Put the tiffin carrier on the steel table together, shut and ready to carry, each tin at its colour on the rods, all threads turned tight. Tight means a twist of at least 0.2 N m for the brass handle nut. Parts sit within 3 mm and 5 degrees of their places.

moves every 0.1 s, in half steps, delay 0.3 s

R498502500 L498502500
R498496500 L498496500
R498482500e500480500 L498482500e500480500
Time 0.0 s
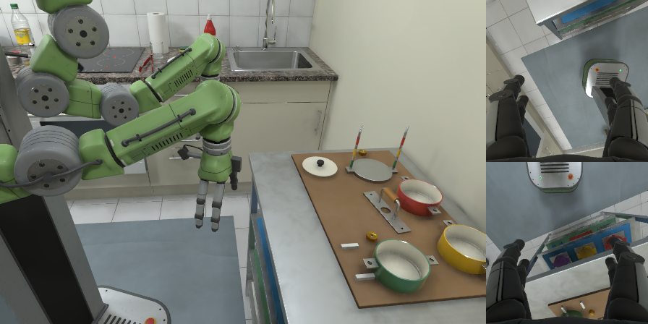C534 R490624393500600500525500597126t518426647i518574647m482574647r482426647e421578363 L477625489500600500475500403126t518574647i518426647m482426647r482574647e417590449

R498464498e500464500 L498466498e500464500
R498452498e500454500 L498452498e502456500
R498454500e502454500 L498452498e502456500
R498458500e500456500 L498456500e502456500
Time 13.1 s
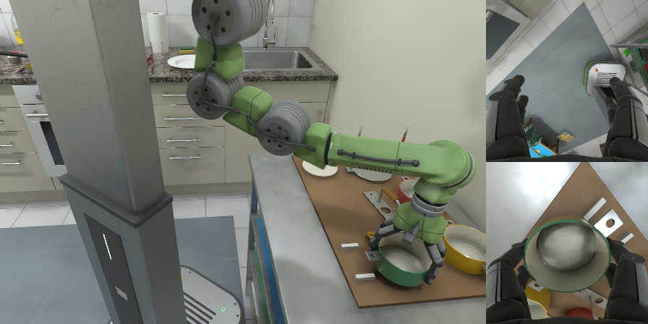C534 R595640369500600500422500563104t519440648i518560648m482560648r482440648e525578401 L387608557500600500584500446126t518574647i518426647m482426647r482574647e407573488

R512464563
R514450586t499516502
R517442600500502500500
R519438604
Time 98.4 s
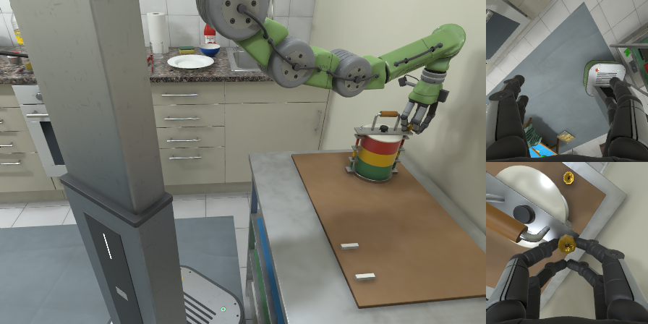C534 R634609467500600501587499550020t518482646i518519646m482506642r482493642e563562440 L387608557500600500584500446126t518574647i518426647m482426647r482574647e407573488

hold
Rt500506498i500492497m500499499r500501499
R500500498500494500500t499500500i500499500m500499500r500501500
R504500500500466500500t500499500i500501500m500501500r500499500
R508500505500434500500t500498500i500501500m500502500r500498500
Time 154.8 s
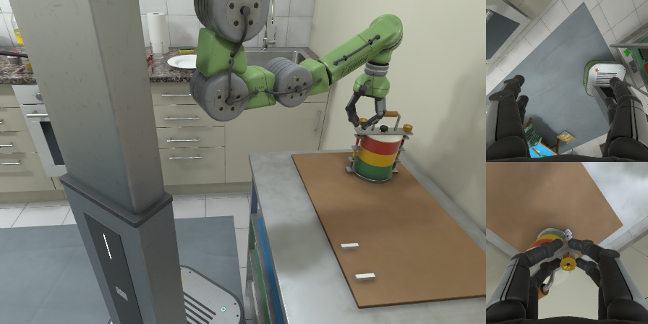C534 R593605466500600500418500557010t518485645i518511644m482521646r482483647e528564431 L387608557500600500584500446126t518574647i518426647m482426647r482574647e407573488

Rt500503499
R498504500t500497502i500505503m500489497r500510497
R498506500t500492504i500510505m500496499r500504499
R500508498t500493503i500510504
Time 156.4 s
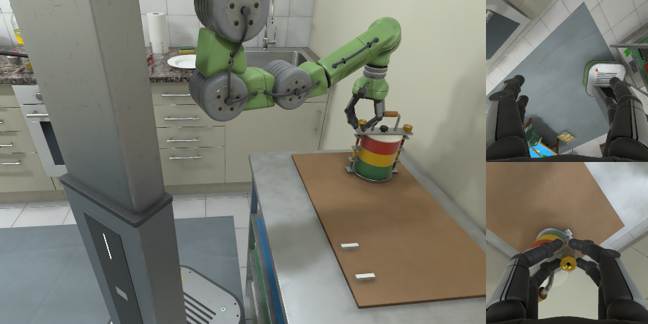C534 R593607466501600500418501557012t518485645i518512645m482521647r482483646e527566431 L387608557500600500584500446126t518574647i518426647m482426647r482574647e407573488

R498502498t500510496i500486494m500479492r500520492
R498504498t500507497i500490495m500480492r500520491
R498506498t500503498i500496498
R498506498t500496501i500505502m500490496r500510496
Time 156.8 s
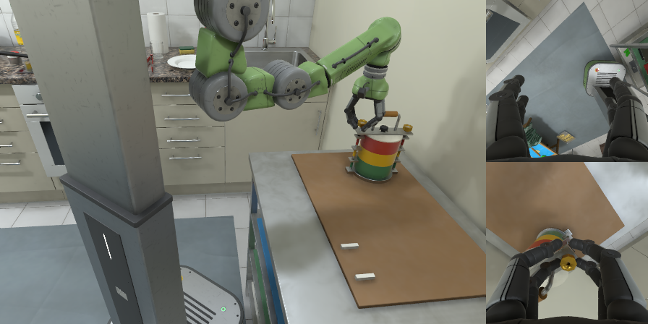C534 R593607466501600500418501557001t518489644i518507642m482520646r482484646e527566431 L387608557500600500584500446126t518574647i518426647m482426647r482574647e407573488

R498506498t500492503i500510504m500496499r500504499
R500508498i500510504
R500508498t500501500i500501500m500488496r500511496
R498506498t500508497i500489496m500481493r500519493
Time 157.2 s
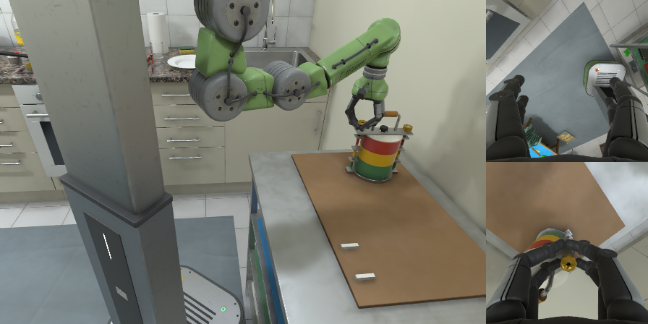C534 R593607466501600500418501557000t518490643i518506642m482520646r482483646e527566431 L387608557500600500584500446126t518574647i518426647m482426647r482574647e407573488

R498506498t500510496i500487494m500479492r500520491
Rr500520492
R498504498t500503499i500496498m500481493r500519492
R498504498t500496501i500505502m500490497r500510496
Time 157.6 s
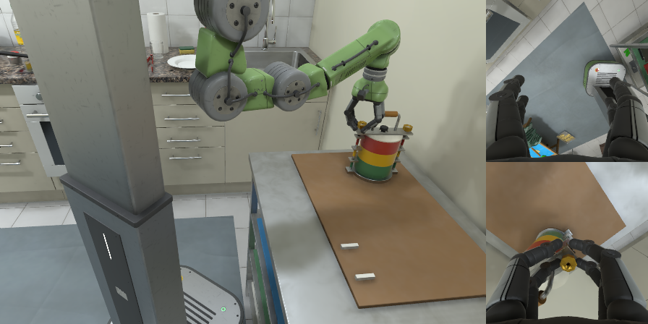C534 R593608466501600500418501557000t518490643i518506642m482520646r482484646e527567431 L387608557500600500584500446126t518574647i518426647m482426647r482574647e407573488

Rt500492503i500510504m500496499r500504499
R498504498
R498506496t501500500i500501500m500489496r500511496
Rt500508496i500490495m500481493r500519492
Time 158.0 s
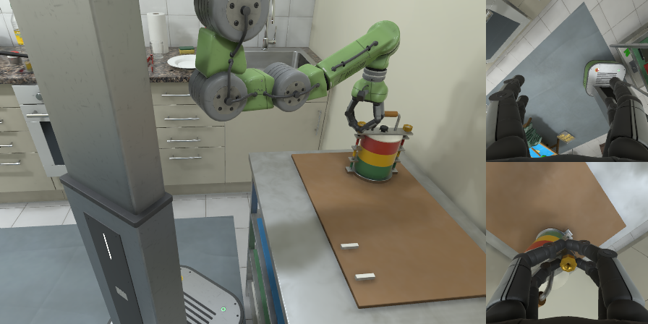C534 R593609466501600500418501557000t518490643i518506642m482520646r482483646e527567431 L387608557500600500584500446126t518574647i518426647m482426647r482574647e407573488

R498504498t500510496i500487494m500480492r500521491
R498506498i500491496r500520492
Rt500503499
Rt500496502i500504503m500490498r500511497
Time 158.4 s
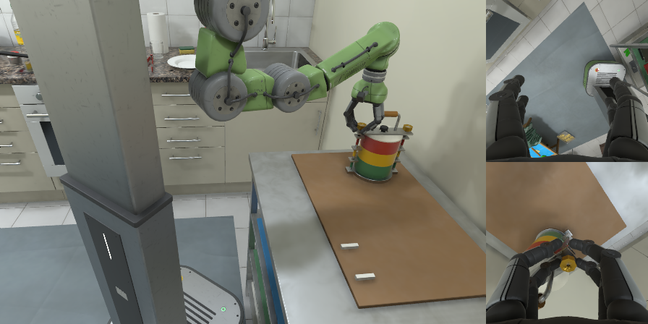C534 R593609466501600500418501557000t519490643i518506642m482520646r482483646e527568431 L387608557500600500584500446126t518574647i518426647m482426647r482574647e407573488

Rt500492503i500510504m500496499r500505499
R498506498
R498508498t500500499i500501500m500489497r500512496
R500510498t500508496i500489495m500481493r500519492
Rt500509496i500487494m500480492r500520491
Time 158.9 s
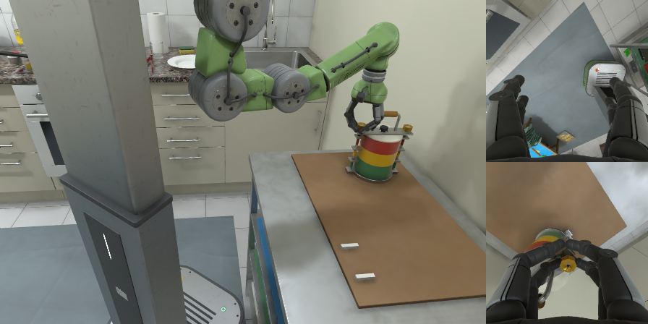C534 R593609466501600500418501557003t519488644i518507643m482520646r482483646e527568431 L387608557500600500584500446126t518574647i518426647m482426647r482574647e407573488

R498508498500500502500t500506498i500491496m500480493r500520492
hold
Rt500496502i500505502m500490497r500510497
R498506498t500492503i500510504m500496499r500504499
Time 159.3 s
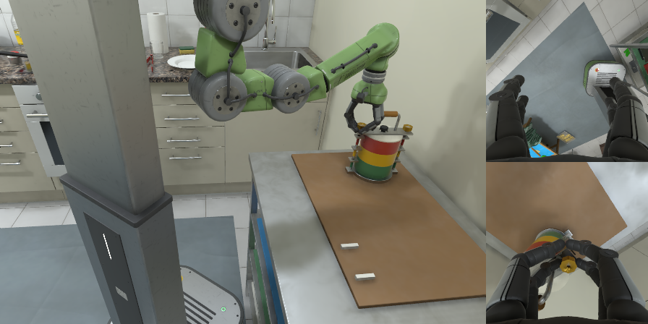C534 R593610466501600500418501557000t519491642i518504641m482520646r482484646e527568431 L387608557500600500584500446126t518574647i518426647m482426647r482574647e407573488

hold
R500504498t500501500i500500501m500489497r500512496
R498502498t500508497i500489496m500481494r500519493
R496502498500500500500t500510496i500487494m500480493r500520492
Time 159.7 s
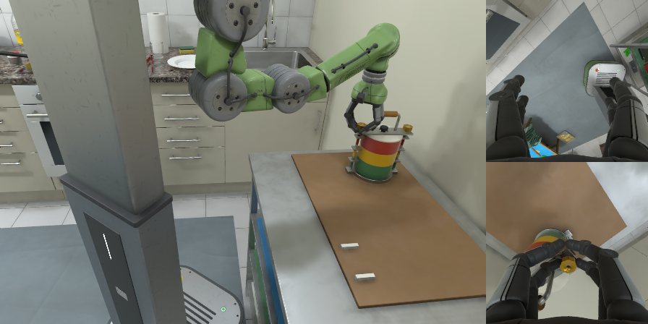C534 R593610466501600501418500557007t519486644i518510643m482520646r482483646e527568431 L387608557500600500584500446126t518574647i518426647m482426647r482574647e407573488

Rt500506498
R498504498i500496498
R498506498502500498500t500496501i500505502m500490497r500511496
Rt500492503i500510504m500496499r500505499
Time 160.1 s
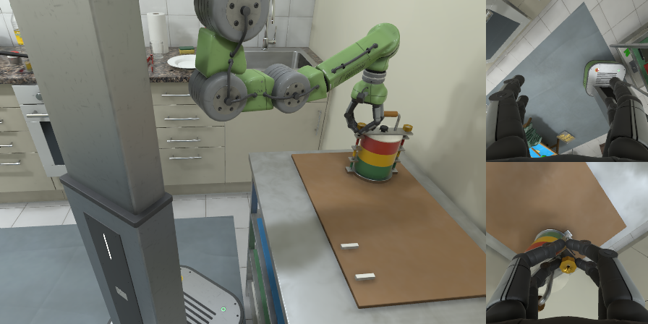C534 R593610466500600500418500557000t519491643i518504642m482519646r482483646e527568431 L387608557500600500584500446126t518574647i518426647m482426647r482574647e407573488

R498508500
Rt500500501i500501500m500489497r500512496
R500508498500502500500t500508496i500489495m500482493r500519492
R500508498502502500500t500510496i500487495m500480493r500521492
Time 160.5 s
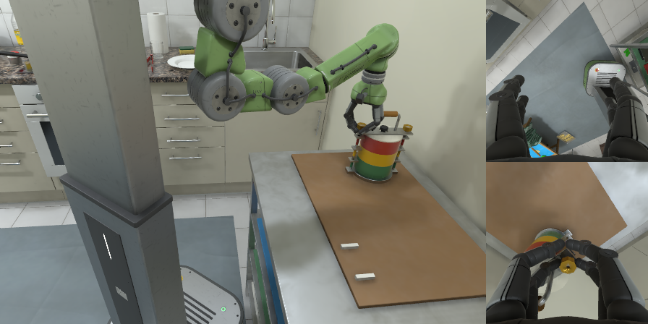C534 R593610466502600502418500557007t519486645i518510644m482520646r482482646e526569431 L387608557500600500584500446126t518574647i518426647m482426647r482574647e407573488

R498506498502500498500i500491496
Rt500503499i500496498
Rt500496501i500505502m500490497r500511497
R500506500502500500500t500492503i500510504m500496499r500505499
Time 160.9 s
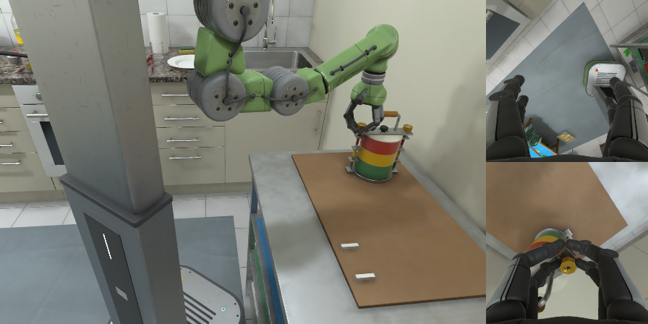C534 R593610466502600502418500557000t519491643i518504641m482519646r482483646e526569430 L387608557500600500584500446126t518574647i518426647m482426647r482574647e407573488

R498504498i500510504
Rt500501500i500501500m500489497r500512496
R498504498t500508496i500489495m500481493r500519492
R498500500t500510496i500487494m500480493r500520492
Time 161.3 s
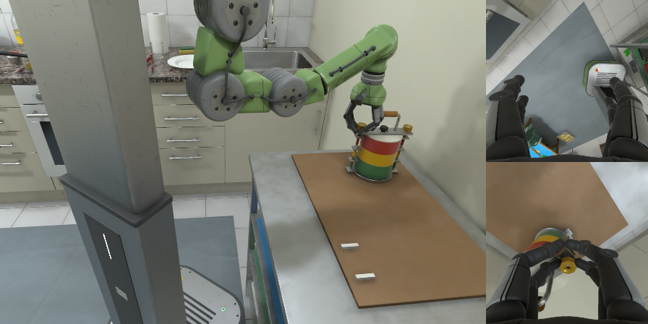C534 R593610466503600503418501557003t519488644i518507643m482520646r482483646e525570430 L387608557500600500584500446126t518574647i518426647m482426647r482574647e407573488

R498500502t500506498r500520492
R498502502i500496498
R496504500t500496501i500504502m500490497r500511496
R498506500t500492503i500510504m500497499r500505499
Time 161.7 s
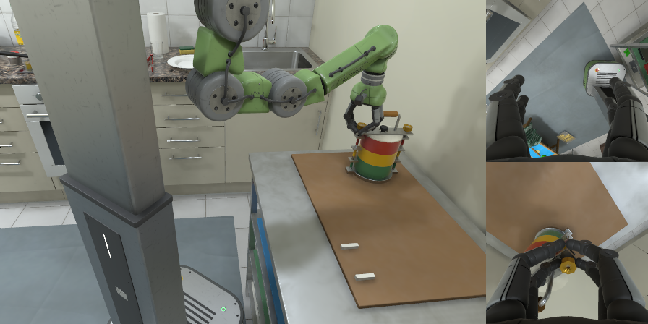C534 R593610466503600504418500557000t519492642i518504641m482519646r482483646e525570430 L387608557500600500584500446126t518574647i518426647m482426647r482574647e407573488

R498508500500500500500
Rt500500501i500501500m500490497r500512496
Rt500508497i500489496m500482494r500519493
Rt500510496i500487495m500480493r500521492
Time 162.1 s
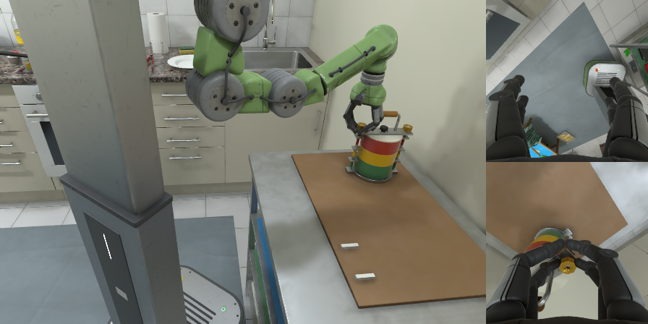C534 R593610466503600504418501557003t519488644i518507643m482519646r482482646e525570430 L387608557500600500584500446126t518574647i518426647m482426647r482574647e407573488

Rt500506497m500481493
R500508498i500496498r500520492
Rt500496501i500505502m500491497r500511497
R498506498t500492502i500510503m500497499r500505499
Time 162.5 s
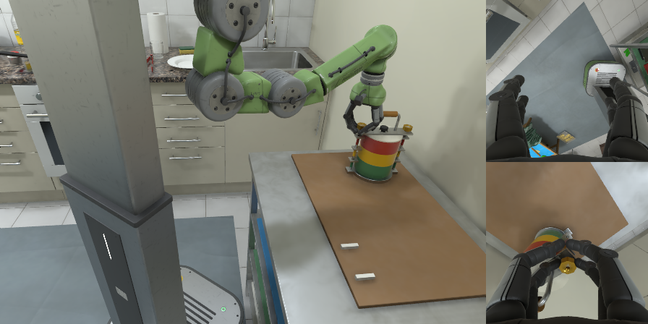C534 R593610466504600504418501557000t519491643i518504641m482519646r482483646e525570430 L387608557500600500584500446126t518574647i518426647m482426647r482574647e407573488

Ri500510503
R500506500t500500501i500501500m500489497r500512496
R500504500t500508497i500490496m500482494r500519493
Rt500510496i500487494m500480492r500520492
R502502500i500490496m500481493r500520492
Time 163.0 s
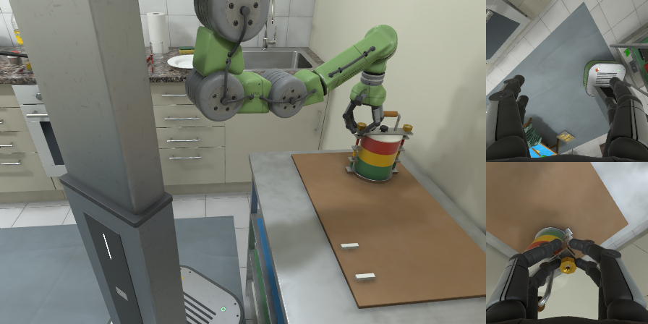C534 R593610466503600504418501557012t519485645i518512644m482520646r482483646e525570430 L387608557500600500584500446126t518574647i518426647m482426647r482574647e407573488

R502500498t500503499i500496498m500481493
R500500496t500496502i500505503m500490497r500511497
R500502498t500492503i500510504m500496499r500504499
R502504500i500510504
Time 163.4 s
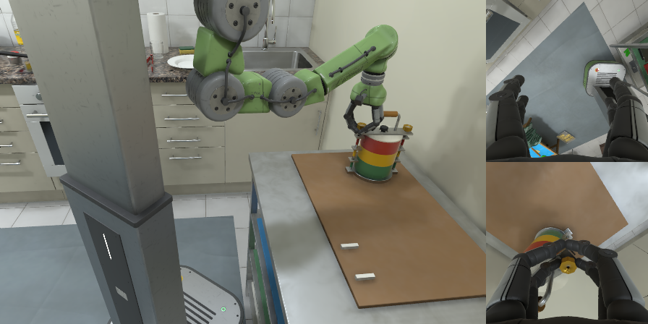C534 R593610466503600504418500557000t519491642i518504641m482520646r482484646e525570430 L387608557500600500584500446126t518574647i518426647m482426647r482574647e407573488

R500506500t500501500i500501500m500488496r500511496
R500508500t500508497i500489495m500480493r500519493
R500510500t500510496i500487494m500479492r500520492
R500508498t500506497
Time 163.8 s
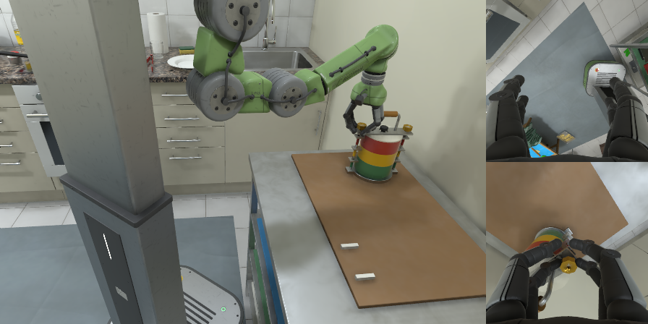C534 R593610466503600504418501557011t519485645i518512645m482521646r482483646e525570430 L387608557500600500584500446126t518574647i518426647m482426647r482574647e407573488

R498506498t500503499i500496498m500480493
Rt500496502i500504502m500489497r500510497
Rt500492503i500510504m500495499r500504499
hold
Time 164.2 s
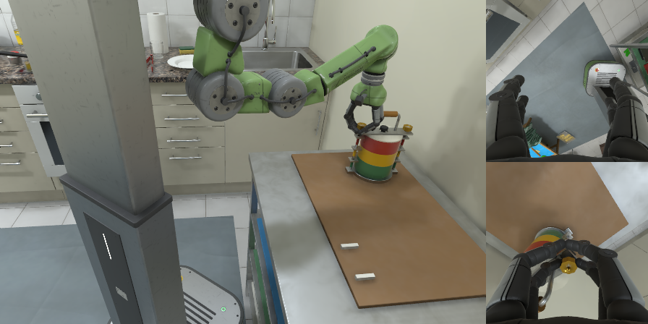C534 R593610466503600504418501557000t519492643i518504641m482520646r482484646e525570430 L387608557500600500584500446126t518574647i518426647m482426647r482574647e407573488

Rt500500499i500501501m500488497r500511497
Rt500508496i500489495m500481493r500519492
R496506498t500510496i500487494m500480492r500520492
R494504495t500506498i500491496
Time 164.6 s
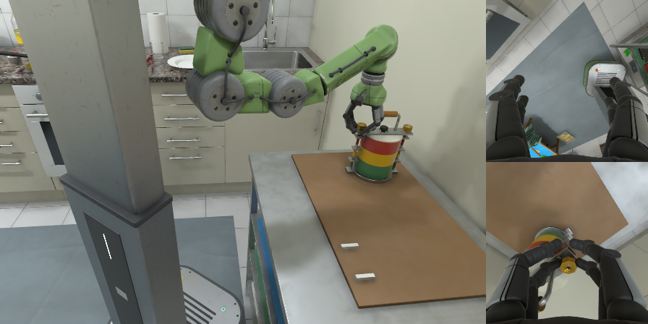C534 R593610466503600504418501557011t519485645i518512644m482521646r482483646e525570430 L387608557500600500584500446126t518574647i518426647m482426647r482574647e407573488

Rm500480493
R494502499t500496502i500504502m500489497r500511497
R494500497t500492503i500510504m500496499r500504499
R496502498
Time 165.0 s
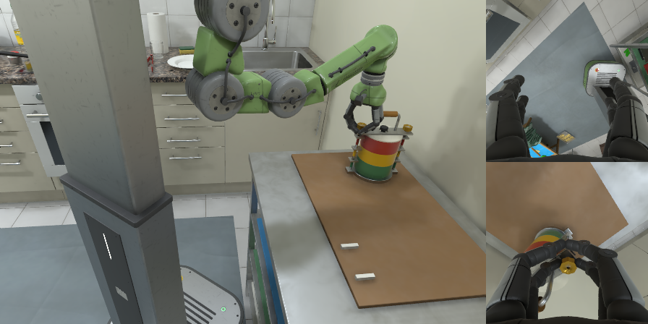C534 R593610466503600504418501557000t519491642i518504641m482520646r482484646e525570430 L387608557500600500584500446126t518574647i518426647m482426647r482574647e407573488

R500506498t500501500i500501500m500489497r500513496
Rt500508497i500489495m500482493r500520492
R498508498t500510496i500487494m500480492r500521491
Rt500506497i500491496
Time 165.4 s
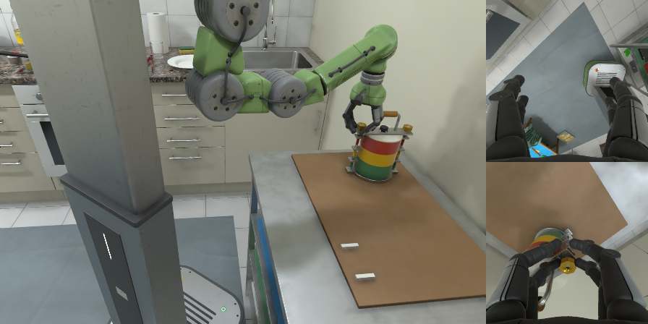C534 R593610466503600504418501557011t519485645i518512644m482520646r482483646e525570430 L387608557500600500584500446126t518574647i518426647m482426647r482574647e407573488

R496504502t500503499r500520492
R496504504t500496501i500505502m500490497r500511496
R496502502t500492503i500510504m500496499r500505499
R498500504i500510504
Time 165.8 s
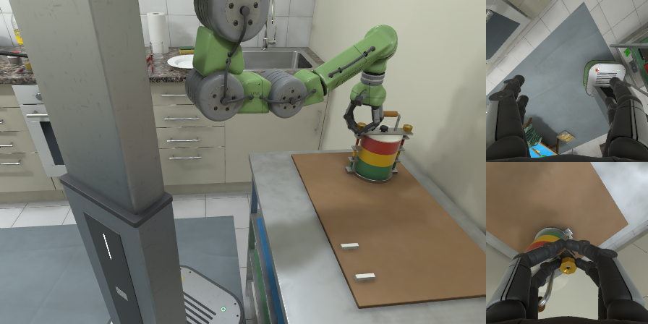C534 R593610466504600504418501557000t519491643i518504641m482519646r482483646e525570430 L387608557500600500584500446126t518574647i518426647m482426647r482574647e407573488

R500502502t500501500i500500501m500489497r500513496
R500504500t500508496i500489495m500482493r500520492
R500506500t500510496i500487494m500481493r500522491
Rt500506498
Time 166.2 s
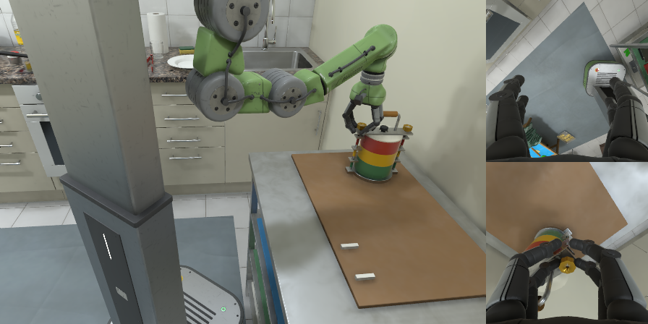C534 R593610466503600503418501558012t519485645i518512644m482519646r482481647e525570430 L387608557500600500584500446126t518574647i518426647m482426647r482574647e407573488

R498506500t500503499i500496498
R500506502t500496502i500504502m500491497r500512496
R502504502t500492503i500510504m500497499r500506499
R502502500
R500504498t500500499i500501500m500489497r500512496
R500506500t500508496i500489495m500482493r500520492
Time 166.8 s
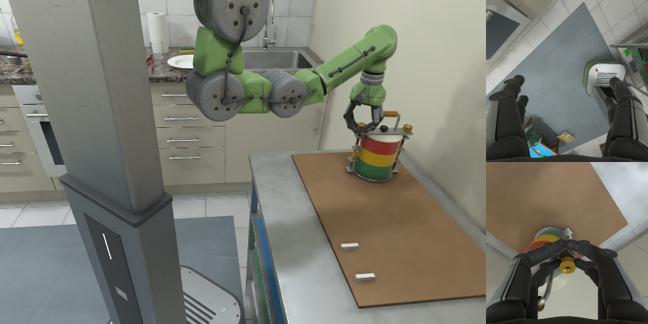C534 R593610466503600504418501557000t519490643i518506642m482519646r482483646e525570430 L387608557500600500584500446126t518574647i518426647m482426647r482574647e407573488

R500508500t500509496i500487494m500480492r500521491
Rt500506498i500491496m500480493r500520492
R500506500m500481493
R502504500t500497502i500505502m500490497r500511497
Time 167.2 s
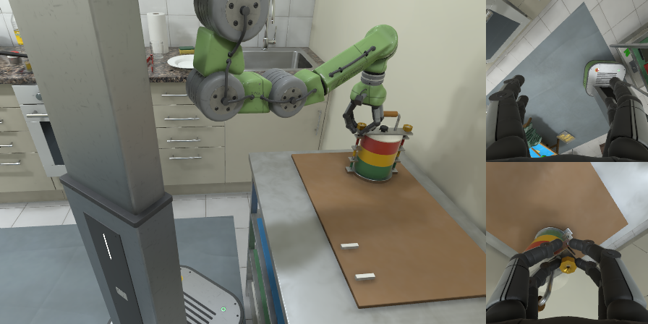C534 R593610466503600504418501557005t519488643i518509643m482520646r482483646e525570430 L387608557500600500584500446126t518574647i518426647m482426647r482574647e407573488

Rt500492503i500510504m500496499r500505499
R502504498i500510504
R500506498t500499500i500500501m500488497r500511496
Rt500508497i500489496m500481494r500519493
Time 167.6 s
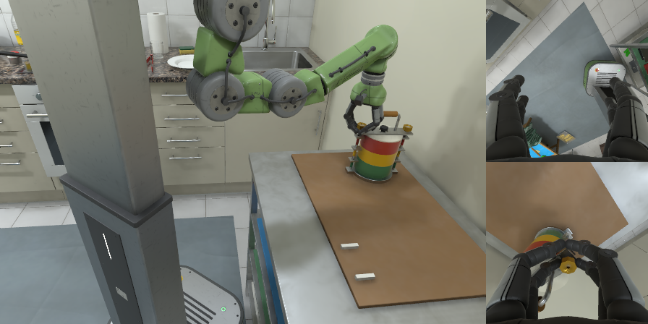C534 R593610466503600504418501557000t519490643i518506642m482520646r482483646e525570430 L387608557500600500584500446126t518574647i518426647m482426647r482574647e407573488

Rt500510496i500487494m500479492r500520492
R502504498
R504504496t500503499i500496498m500480493
R503502494t500496502i500505502m500489497r500510497
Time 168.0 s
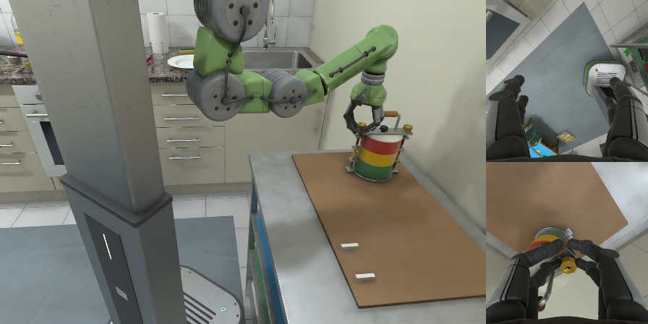C534 R593610466503600504418501557000t519491643i518504642m482520646r482484646e525570430 L387608557500600500584500446126t518574647i518426647m482426647r482574647e407573488

R501500494t500492503i500511504m500495499r500504499
R500502498i500510504m500495499
Rt500501500i500501500m500488496r500511496
R500506500t500509497i500489496m500480493r500518493
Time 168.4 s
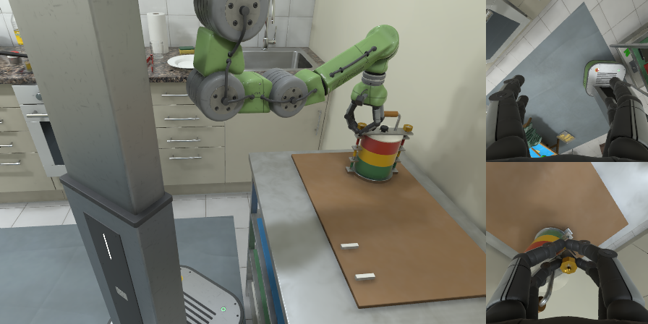C534 R593610465503600504418500557003t519488644i518508643m482521646r482484646e526570430 L387608557500600500584500446126t518574647i518426647m482426647r482574647e407573488

Rt500510496i500486494m500479492r500520492
R500506498t500506497i500490496r500519492
Rt500502499i500496498m500480493
R498504496t500496502i500505502m500489497r500509497
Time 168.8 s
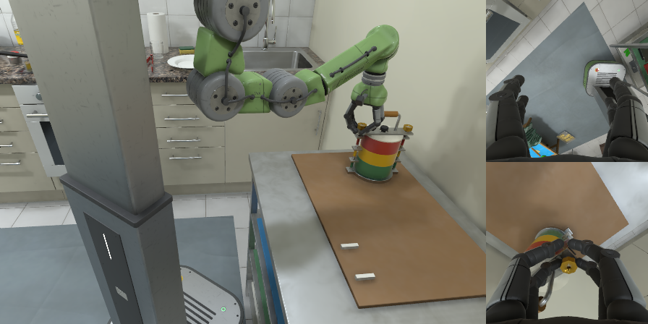C534 R593610466503600504418501557000t519492643i518505642m482520646r482484646e526570430 L387608557500600500584500446126t518574647i518426647m482426647r482574647e407573488

R497504494t500492503i500510504m500495499r500504499
hold
R494500495t500499500i500501500m500489497r500510497
R496502498t500508496i500490495m500481493r500517493
R498504500t500510496i500487494m500479492r500520492
